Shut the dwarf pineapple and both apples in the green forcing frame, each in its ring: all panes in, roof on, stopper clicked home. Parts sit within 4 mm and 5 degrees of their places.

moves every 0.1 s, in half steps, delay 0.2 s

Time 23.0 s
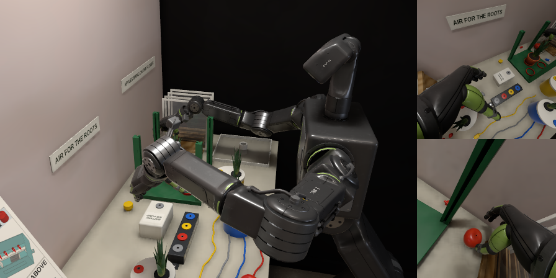C527 R457686621483599503403483517069t515505625i524589626m506589626r490540566l478539560e562656602 L475634449535583543591481464096t515510624i521396625m504395626r488395622l473400605e538598369

L504466443489502495500
L504476462491502496500
L502486479
L502492494
hold
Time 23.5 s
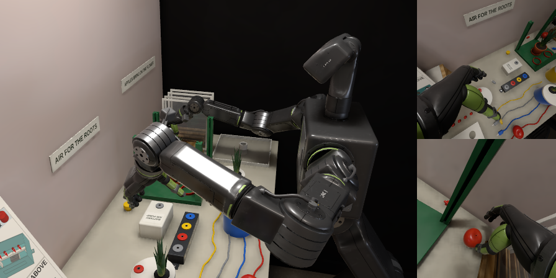C527 R457686621483598503403483517069t515505625i524589626m506589626r490540566l478539560e562655602 L476624430539586533590473465096t515510624i521396625m504395626r488395622l473400605e542597367

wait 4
R503496499 L503498502
hold
hold
hold
R506514492
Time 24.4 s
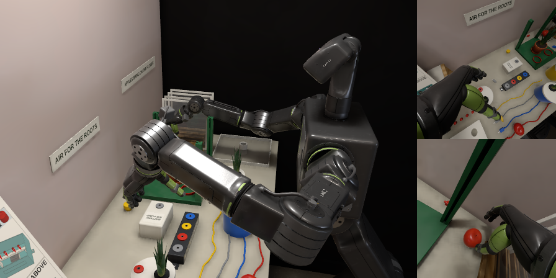C527 R457685621483598503403483517069t515505625i524589626m506589626r490540566l478539560e562655602 L476624430540586532589472465096t515510624i521396625m504395626r488395622l473400605e541597367

R510532485
R509542487
R504540493
R504536498
R503526499
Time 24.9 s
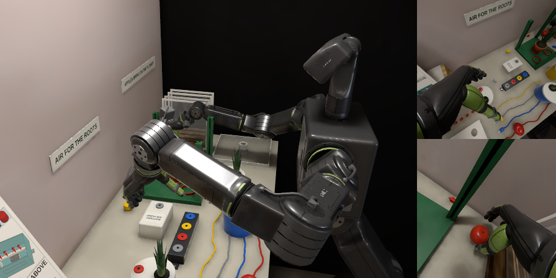C527 R458693619483598503403483517069t515505625i524589626m506589626r490540566l478539560e564658601 L476624430540586532589472465096t515510624i521396625m504395626r488395622l473400605e541597367

R502514501
hold
hold
Rt500505500i500496500m500495500
hold
R503498499m500495500
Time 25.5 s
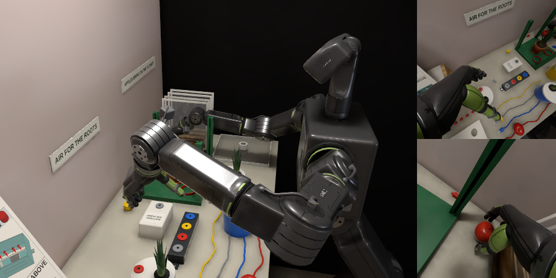C527 R458698619483598503403483517069t515505625i524589626m506589626r490540566l478539560e565660600 L476624430540586532589472465096t515510624i521396625m504395626r488395622l473400605e541597367

Rt500504500i500496500m500495500
Rt500504500i500496500m500494500
Rt500504500i500496500m500494500
Rt500504500i500495500m500494500
Rt500499500i500495500m500499500
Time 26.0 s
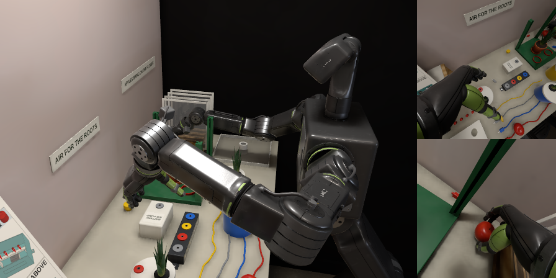C527 R458698619483598503403483517055t515512625i524583626m506581626r490540566l478539560e565660600 L476624430540586532589472465096t515510624i521396625m504395626r488395622l473400605e541597367

Ri500495500m500500499
Ri500494500
Ri500494500
Rt500503500i500498500m500499500l500500499
Rt500509499i499498499m500496499r500500498l500500498
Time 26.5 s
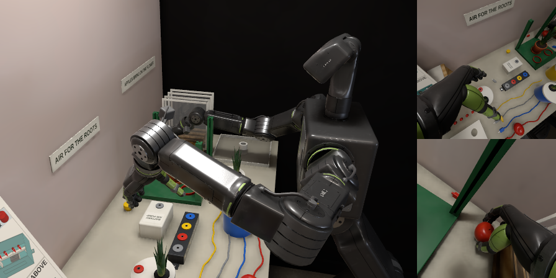C527 R458698619483598503403483517052t515511625i524576626m506579625r490540566l478539560e565660600 L476624430540586532589472465096t515510624i521396625m504395626r488395622l473400605e541597367

Rt501515499i499495499m500494499r500500497l501500497
Rt501516498i499493498m500493498r500500497
Rt501516498i499491498m500492498r500500497l501501497
Rr500500497
Ri499491499m500492499r500500497l501501498
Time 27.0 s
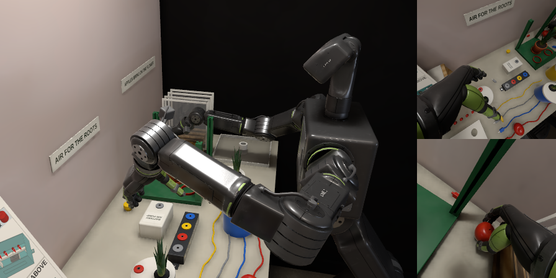C527 R458698619483598503403483517048t515513624i524575625m506578625r490540563l479539557e565660600 L476624430540586532589472465096t515510624i521396625m504395626r488395622l473400605e541597367

Rr500500497l500500498
R503494499
R502476501r500501497l500500498
R502456501
R505434496500498500500
R511424491500492500500r499501498l500501498
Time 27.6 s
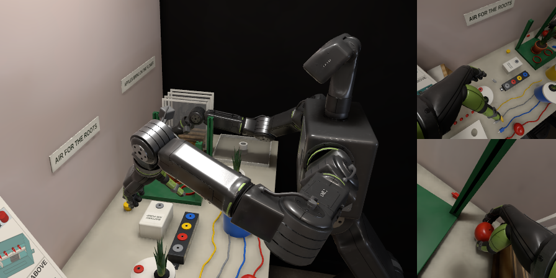C527 R459696619483599503403483517048t515513624i524575626m506577625r490540559l479540554e565660600 L476624430540586532589472465096t515510624i521396625m504395626r488395622l473400605e541597367

R520418480500480500500
R532422471500468500500
R538428465500464500500r500502499l500501499
R540436464500464500500
R544444467497464501500
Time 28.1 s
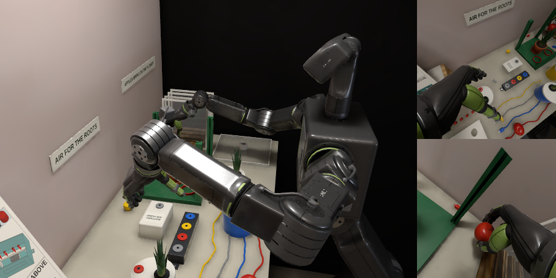C527 R463677615483598501402483503048t515513624i524575626m506577625r490541556l478541551e567654605 L476624430540586532589472465096t515510624i521396625m504395626r488395622l473400605e541597367

R544452469497464501500
R541466474500464500500
R535480480500464500500
R529492485498464499500
R527502489498464499500
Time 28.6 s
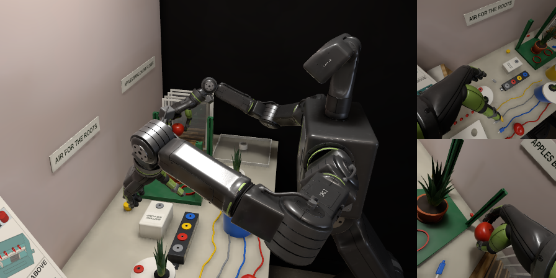C527 R474664606483598496406482471048t515513624i524575626m506577625r490543556l478542551e573650610 L476624430540586532589472465096t515510624i521396625m504395626r488395622l473400605e541597367

R526508486498464499500
R529514481500464500500
R529520474500466500500
R529526467500466500500
R529532457498464499500
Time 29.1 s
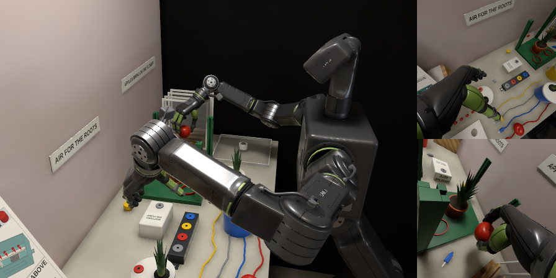C527 R481665602486598490421482441048t515513624i524575626m506577625r490543556l478542551e573650610 L476624430540586532589472465096t515510624i521396625m504395626r488395622l473400605e541597367

R527538448498464499500
R527546441500464500500
R528548437500466500500
R525548437500468500500
R520548444500472500500
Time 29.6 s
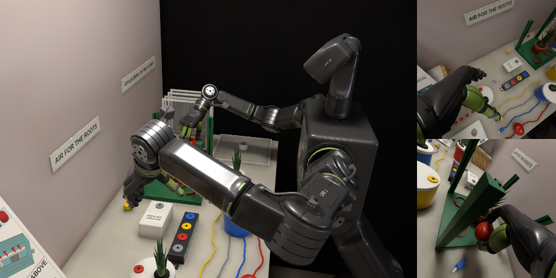C527 R489675589490598485446482418048t515513624i524575626m506577625r490543556l478542551e574655608 L476624430540586532589472465096t515510624i521396625m504395626r488395622l473400605e541597367

R514540457500480500500
R512530472501488498500
R506514487500494500500
hold
hold
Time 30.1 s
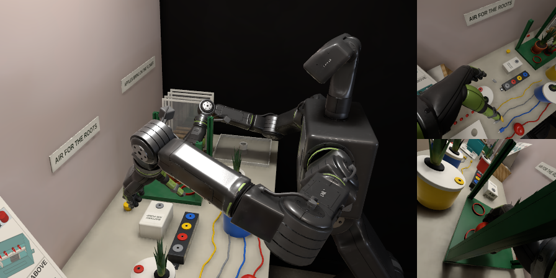C527 R493687576494599484465483408048t515513624i524575626m506577625r490543556l478542551e574661604 L476624430540586532589472465096t515510624i521396625m504395626r488395622l473400605e541597367

hold
hold
R506502506500494500500
R508506513500490500500
R508508513500490500500
R507510512500494500500
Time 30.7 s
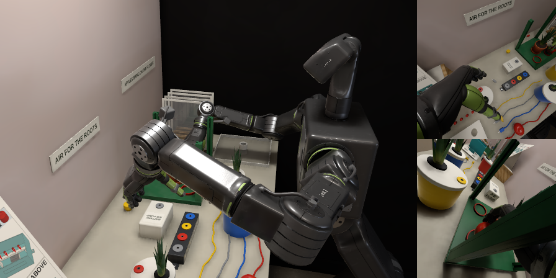C527 R494688576494598484467482407048t515513624i524575626m506577625r490543556l478542551e574661604 L476624430540586532589472465096t515510624i521396625m504395626r488395622l473400605e541597367

R504510505500496500500
R503512502
R503512499
R503510499
R502506501
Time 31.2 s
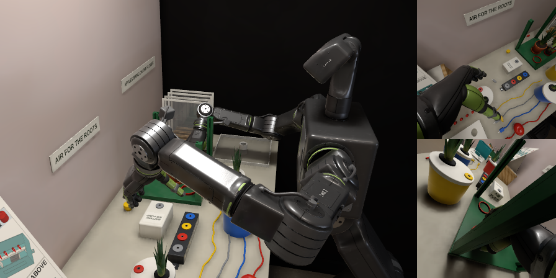C527 R495691578495598483473482405048t515513624i524575626m506577625r490543556l478542551e573661604 L476624430540586532589472465096t515510624i521396625m504395626r488395622l473400605e541597367

hold
hold
hold
hold
R501496498t501508499i500496499m500496499
Rt500499500i500499500m500499500
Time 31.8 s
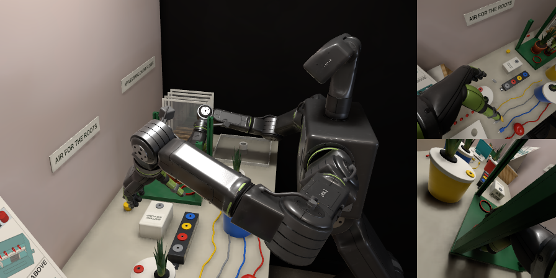C527 R495693578495598483473482405048t515513624i524575626m506577625r490543556l478542551e573661603 L476624430540586532589472465096t515510624i521396625m504395626r488395622l473400605e541597367

R503496499t500498500i500502500m500502500
Rt500496500i500505500m500505500
Rt500491500i500515500m500512500r500499502l500499501
Rt500491500r500497503l501498505
Rt500496500i500509500r500498506l500499504
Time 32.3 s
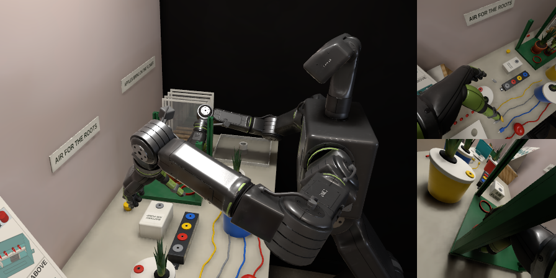C527 R495693578495598483473482405055t515509624i524578626m506580625r490543556l478542551e573661603 L476624430540586532589472465096t515510624i521396625m504395626r488395622l473400605e541597367

R502494501t500501500i500502500m500502500r500499504l501498504 L502498501499500502500t500502499i500498499m500499499r500498500l499495497
R502478501l501499504 L503498502498500506500
R502458501r500500502l501499504 L504496501497500512500
R500440507500502500500r500500502e493474514 L506494502494500520500t500501500i500499500
R498432521498504499500r500500502 L506496502491500525500
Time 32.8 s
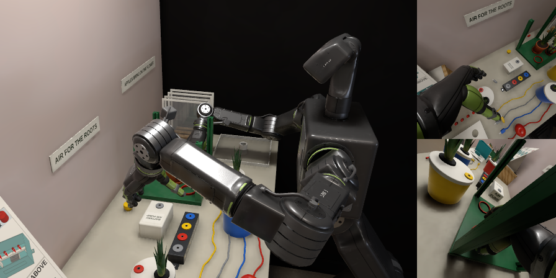C527 R495690578495598483473482405070t515505624i524589626m506589625r490541561l479539557e573661604 L476624430537587531590474465096t515512623i521395624m503394625r487393622l472399604e542597367

R496428543495510497500r500500502l500500501 L508496503487500530500
R492426562492516494500r500500502 L508496503488500533500
R491420564492522494500r500500502 L508496503490500534500
R492414552494526498500 L508496503490500534500
R494408520497530501500 L509496501487500534500
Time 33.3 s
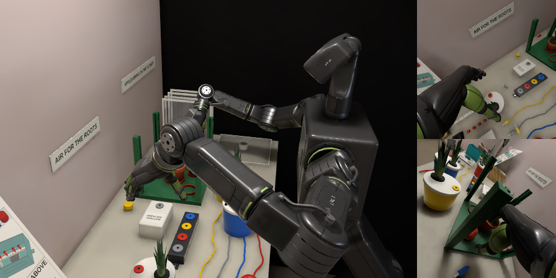C527 R493671589496598479463480409069t515505624i524589626m506589625r490540565l479539559e570653608 L476623430512597522594496467096t515512623i521394624m503394625r487393622l472399604e547601364

R493408486498532503500 L507496500488500533500
R491412456501532506500 L507496500490500529500
R491418437502532504500 L506498502492500523500
R495426425501532503500 L504498501493500517500
R499434418500532500500 L503498499497500512500
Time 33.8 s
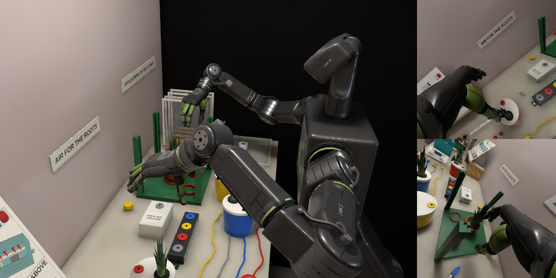C527 R490648587489597480439477424069t515505624i524589626m506589625r490541566l479539559e571646611 L477623430483598512592520467096t515512623i521394624m503394625r487393622l472399604e552607361

R506444415499532497500
R510450413499534494500
R510452413498534496500
R505452412498534499500
R506458418502530501500
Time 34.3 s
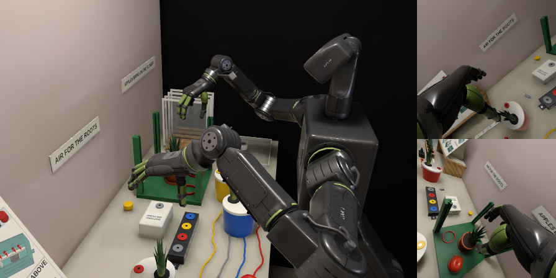C527 R491632565485598486418480446069t515505624i524589626m506589625r490541566l479539559e567641611 L477622430476597509590526466096t515512623i521394624m503394625r487393622l472399604e554609360

R509464425503524502500
R510472442503518502500
R509482461503512502500
R508490481502506501500 L503498502
hold
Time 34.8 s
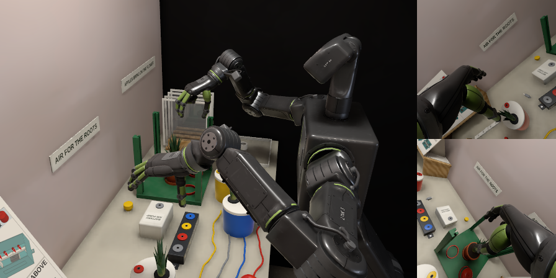C527 R492623546481598493408480466069t515505624i524589626m506589625r490541566l479539559e553634605 L476623430476597509590526466096t515512623i521394624m503394625r487393622l472399604e554608360

hold
hold
hold
hold
R503494499 L502492501e503490499
R503480499e502480501 L502480501e502476501
